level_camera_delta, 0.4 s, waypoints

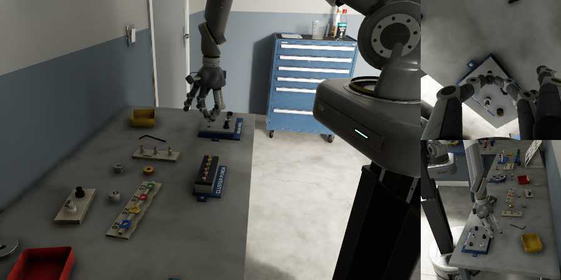R 1 404 1033, -3 100 -2, -62 0 79, 13, tips 0 -21 174, 30 103 173, 0 15 177, -30 103 173. Camera 483, 1 44 90, 100 -2 0

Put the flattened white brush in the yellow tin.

R497486501500501500487t500531485i500496502m500454471r500496502
